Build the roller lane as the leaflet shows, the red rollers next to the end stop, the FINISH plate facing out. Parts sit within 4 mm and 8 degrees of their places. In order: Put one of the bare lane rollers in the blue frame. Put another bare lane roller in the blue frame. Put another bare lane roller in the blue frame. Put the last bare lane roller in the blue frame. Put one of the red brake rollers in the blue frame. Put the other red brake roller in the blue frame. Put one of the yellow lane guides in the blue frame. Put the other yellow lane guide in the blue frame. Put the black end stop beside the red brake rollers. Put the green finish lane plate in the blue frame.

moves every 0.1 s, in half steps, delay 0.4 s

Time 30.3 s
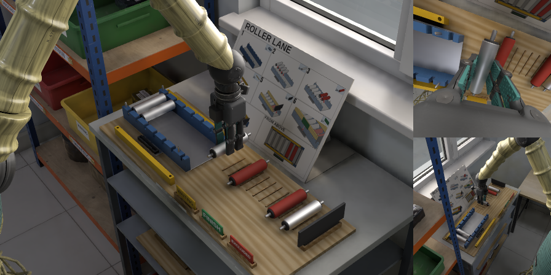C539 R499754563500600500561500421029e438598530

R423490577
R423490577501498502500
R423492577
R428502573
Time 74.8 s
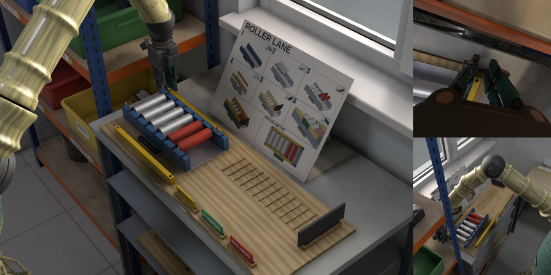C539 R453771653500600499579500562022e434627572

R526498466
R532498460
R536500454
R538500453
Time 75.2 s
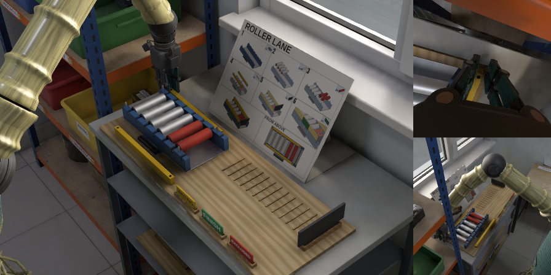C539 R456771651500600500579500562022e435626571

R538500453
R536500454
R536500454500500500500
R536498456
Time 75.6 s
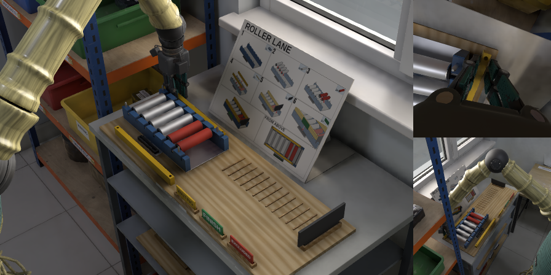C539 R463771642500600500579500562022e440624566

R533498457
R530500461
R526500468
R520500475
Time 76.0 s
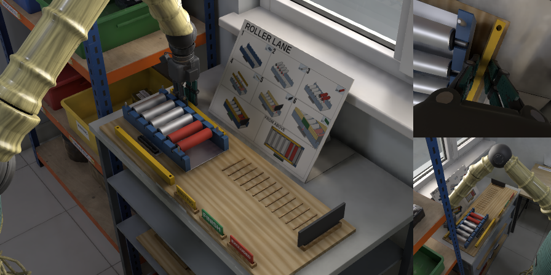C539 R470771632500600500579500562022e445622559

R514500480
R509500486
R506498493
R503498497
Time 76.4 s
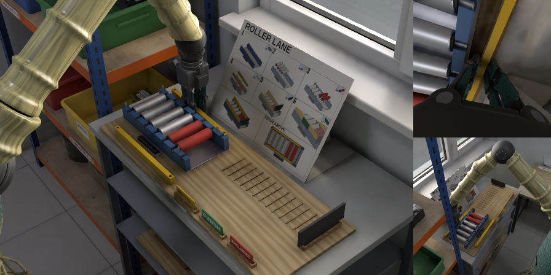C539 R477771624500600500579500562022e450621552

hold
hold
R500500500
hold
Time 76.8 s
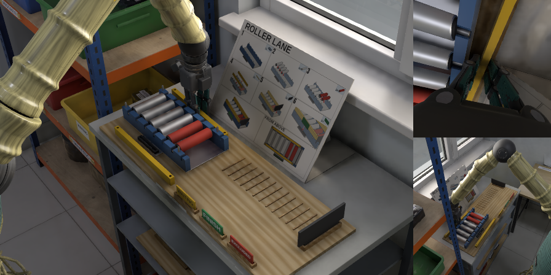C539 R478771621500600500579500562022e451620550

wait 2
R499498498500506500500
R500498496500512500486
R500500496500510500500
R499500498
hold
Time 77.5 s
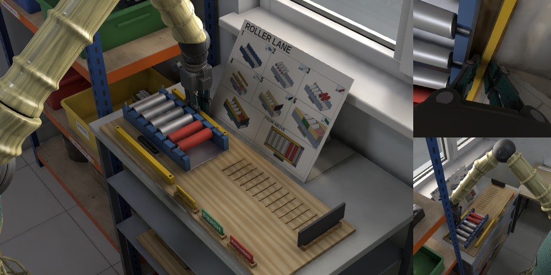C539 R479771621500600500579500561022e451620550

R500498500
R500492500
R500482500
R497466499
R494450496500498500500
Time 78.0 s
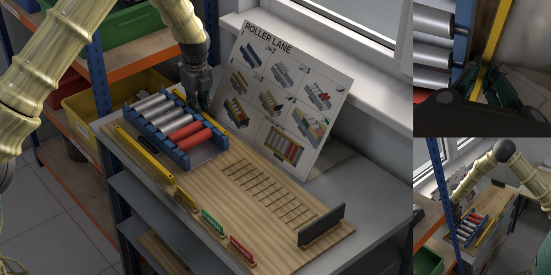C539 R479771620500600500582500557014e450620550

R489428487500494500500
R481414478500492500500
R473424470500492500500
R472448466
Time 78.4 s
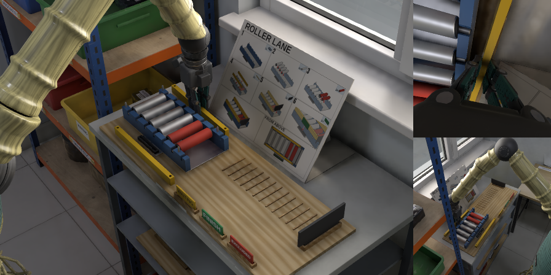C539 R479766620500600500582500557014e450618549

R481484478498498501500
R492510490
R497518497
R497512499
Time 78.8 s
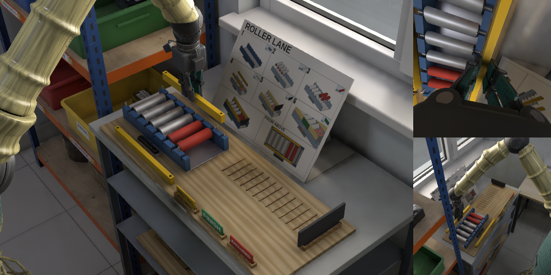C539 R474750615500600501579499561014e445607538

R497506499
hold
hold
R500500500
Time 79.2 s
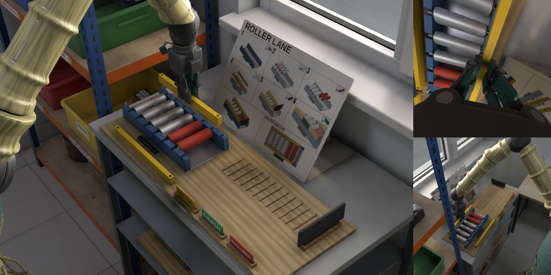C539 R473751613500600500579500561014e444605537

hold
hold
R499502503
R499504503
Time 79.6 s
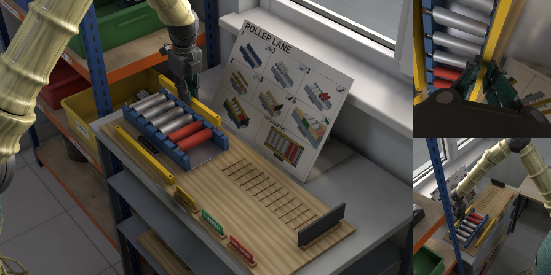C539 R472752613500600500579500561014e444605537

R498506501
R498508501
R500510500
R500510500
R500510500
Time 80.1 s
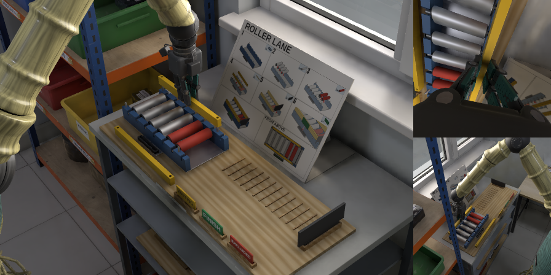C539 R472753613500600500579500561014e444606538

R498510501
R498510501
R500510500
R499510498
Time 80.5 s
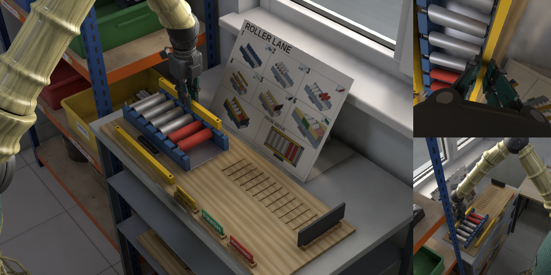C539 R472755613500600500579500561014e445607539

R500508500
R498506501
hold
hold
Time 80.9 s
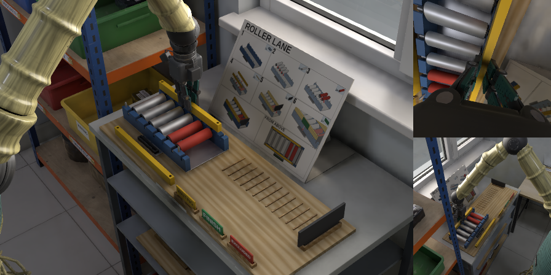C539 R472758613500600500579500561014e445608540

R500502500500500500510
R500500500500500500508
R500498500
R500494500
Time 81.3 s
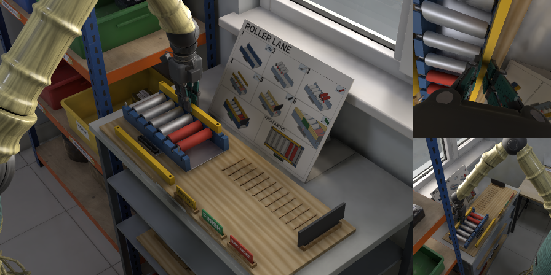C539 R472758613500600500579500561014e446609541

R498484501
R497474499
R492460490
R480454476
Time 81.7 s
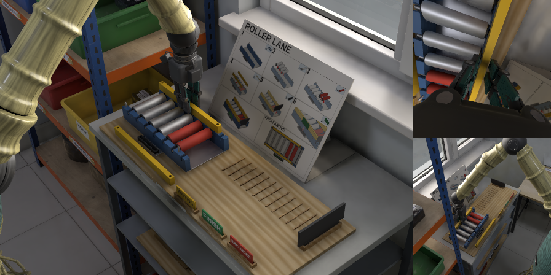C539 R472758613500600500579500561022e446609541

R459460450
R439476427
R431492415
R430506414
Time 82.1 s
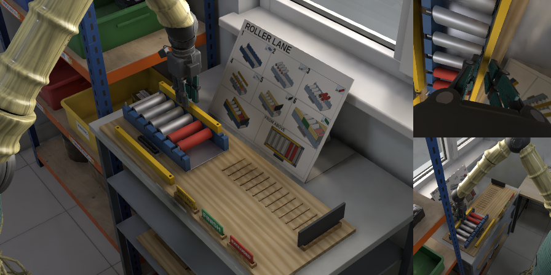C539 R471752612500600500579500561022e444605538

R428512414
R431516415
R439524425
R451532440
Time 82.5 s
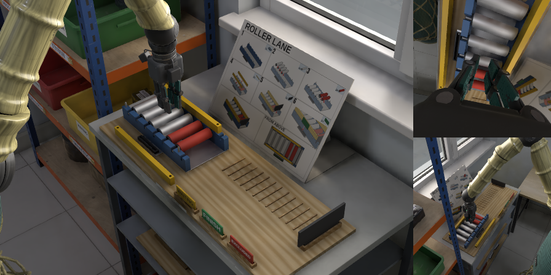C539 R458748596500600501579499561022e436595528

R471534464
R488528485
R496520495
R497512499
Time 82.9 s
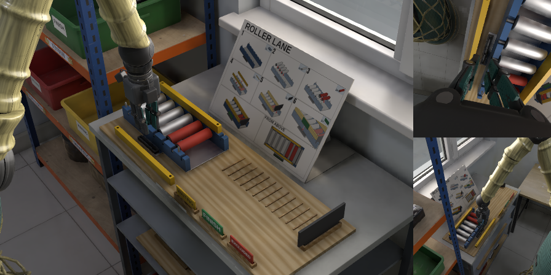C539 R444752579500600501579499561022e428589524

R498506501
hold
R500502500
hold
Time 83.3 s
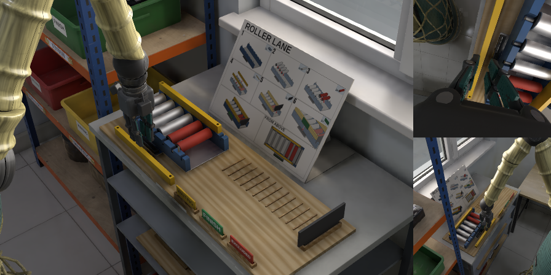C539 R442757576500600500579500561022e427590528

hold
hold
R497518499
R497536497
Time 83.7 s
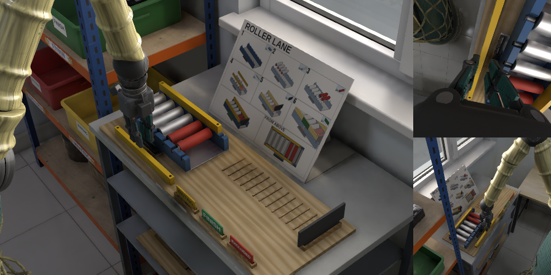C539 R442758576500600500579500561022e428591529

R497548499
R498546501
R497534499
R499522498
R500512500
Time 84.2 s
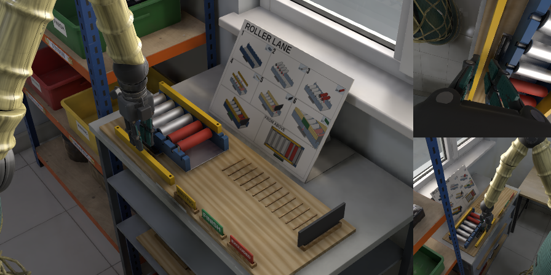C539 R441762575500600500579500561022e429593533

R500508500
hold
hold
R498498501500500500486
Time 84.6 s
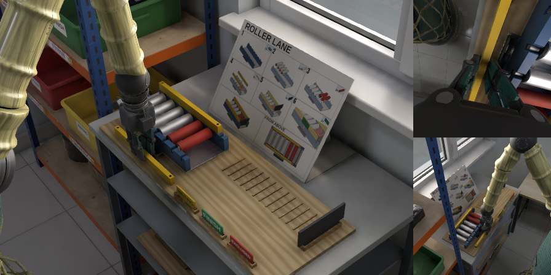C539 R441770575500600500579500561022e430598540

hold
hold
hold
R500498500
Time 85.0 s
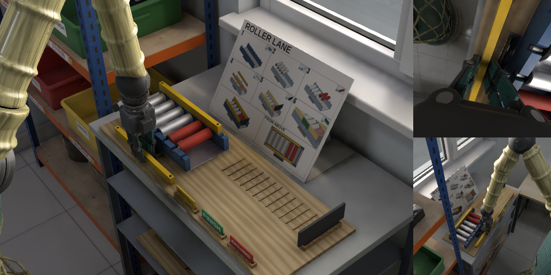C539 R441771575500600500579500561022e431599541

R500492500
R500482500
R501464502
R502446512
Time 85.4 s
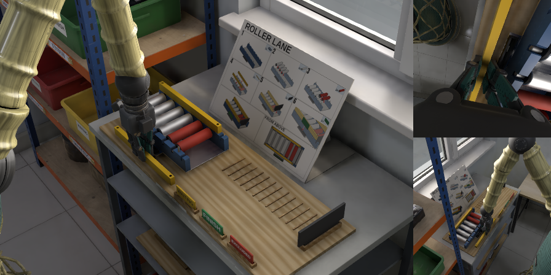C539 R441771575500600500579500561014e431599541

R509428533
R515422554
R520432567
R519450566
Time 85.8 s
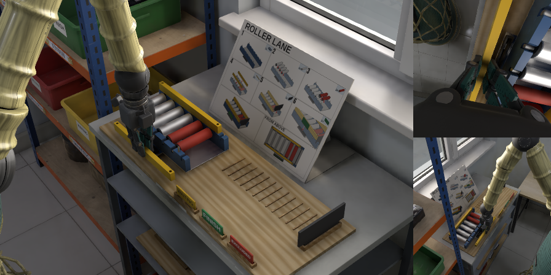C539 R442766576500600500579500561014e430596537

R514480548
R508504527
R502514510
R499512503
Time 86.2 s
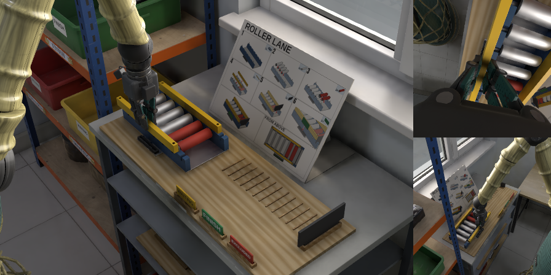C539 R445751587500600500579500561014e428591527

R499506498
R500504500
hold
hold
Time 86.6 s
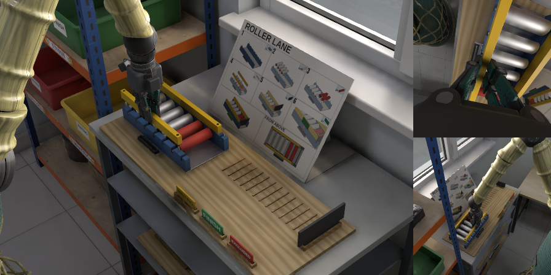C539 R446751593500600500579500561014e430592530

hold
hold
R499502498
R499504498
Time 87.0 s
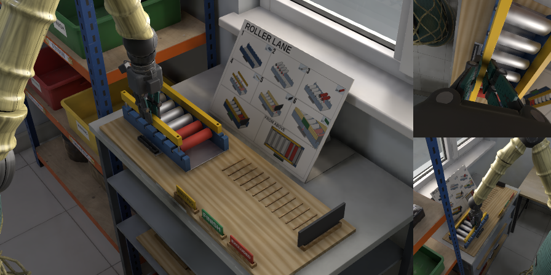C539 R447752593500600500579500561014e430593531

R498508501
R498508501
R500510500
R500510500
R500510500
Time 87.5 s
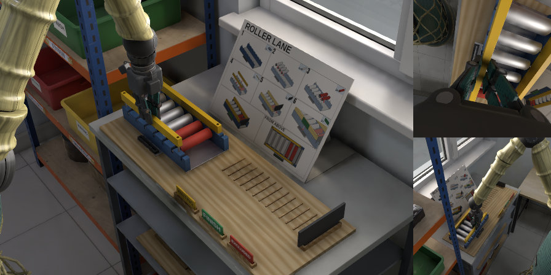C539 R447753592500600500579500561014e430593531

R500510500
R498510501
R498510501
R500510500
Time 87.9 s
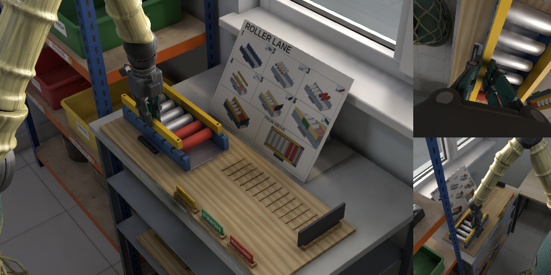C539 R446755592500600500579500561014e431594533

R500510500
R500506500
hold
hold
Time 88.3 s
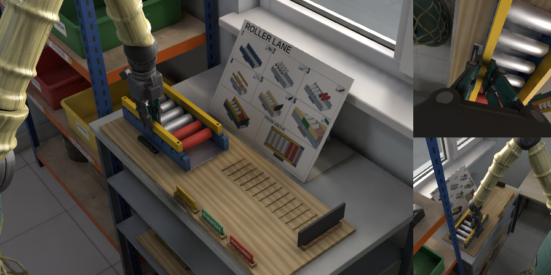C539 R446757593500600500579500561014e431595535

R497500499500498500510
R498498501500498500508
R500496500500500500500
R500492500
R500484500
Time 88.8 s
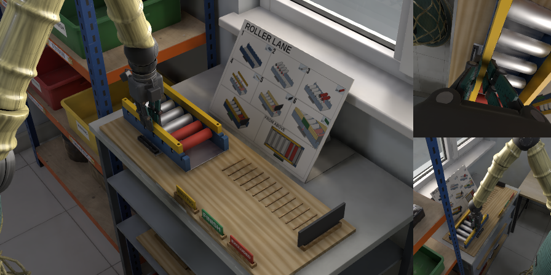C539 R447759593500600500579500561014e431596536

R499476498
R505462492
R517452483500502500500
R542454460500510500500
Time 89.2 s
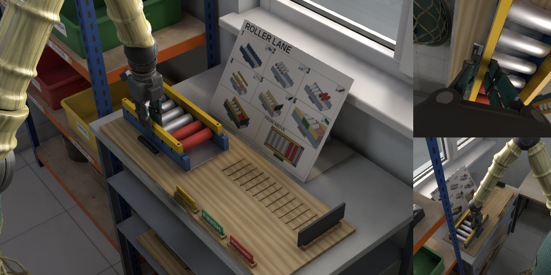C539 R446758592500600500579500562022e431596535

R564464439500518500500
R575478428498528501500
R578490425498536501500
R578496425499538498500e508494460
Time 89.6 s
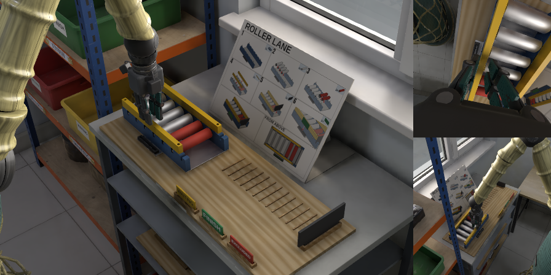C539 R448750591500600500579500561022e431592528

R577496423499540498500e506494466
R577496423499540498500
R579496422497540499500
R579496422497540499500
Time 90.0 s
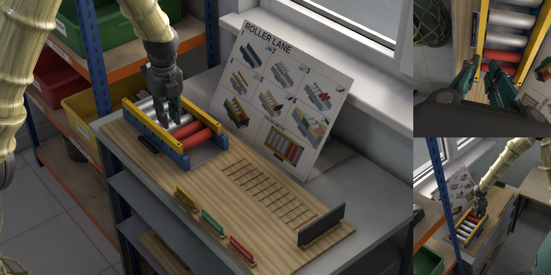C539 R463745576499600500589501545022e434589513

R579496422499540498500
R579496422499540498500
R580496424497540499500
R580496424497538499500
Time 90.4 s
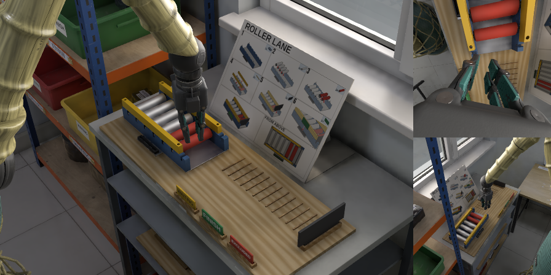C539 R477744561499600500598501521022e437589504

R580496424499538498500
R579496422499540498500
R579496422499540498500
R578496425497540499500
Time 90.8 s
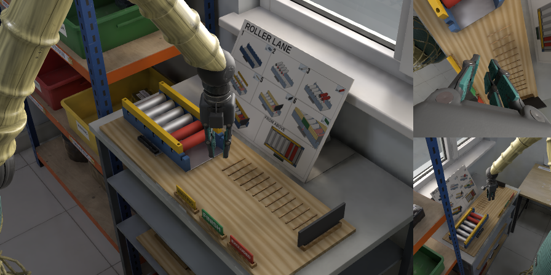C539 R494743544499600501600501491022e441590496

R578496425497540499500
R577496423499540498500
R577496423499538498500
R579498422499536498500
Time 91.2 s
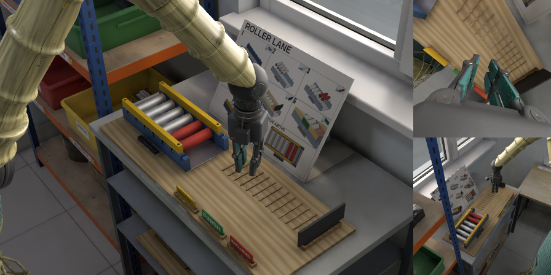C539 R514743525499600501591501459022e446592490

R576500425497534499500
R565512436499524498500
R551522450499514498500
R531528469
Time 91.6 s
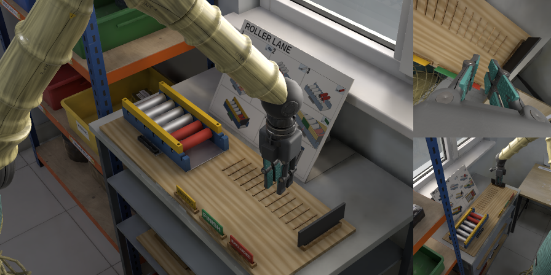C539 R530742509499600501575501434022e452597485

R513526489
R502516499
R496506501
R496502501500500500500
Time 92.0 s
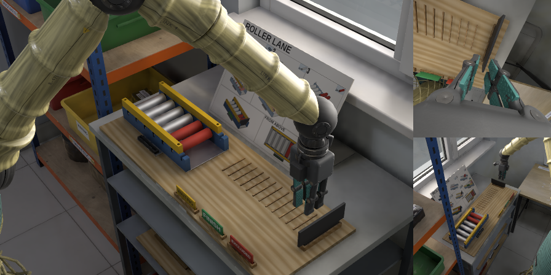C539 R545745494500600500562501421022e460603481

R498502501
hold
hold
hold
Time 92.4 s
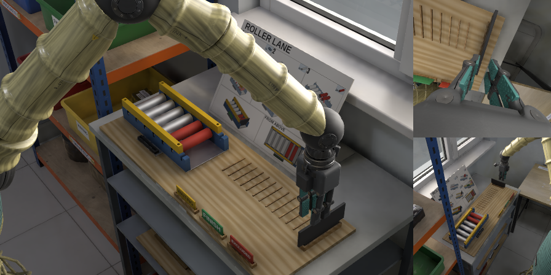C539 R547749493500600500561500421022e462606481

hold
hold
R499500503
R497498503
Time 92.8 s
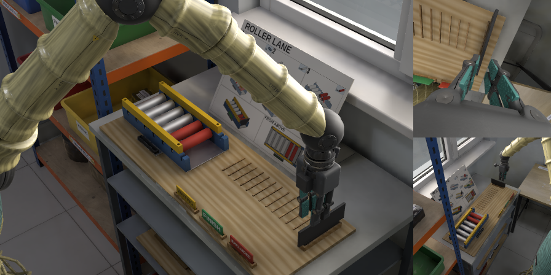C539 R547749493500600500561500421022e463606481

hold
hold
hold
R505516507
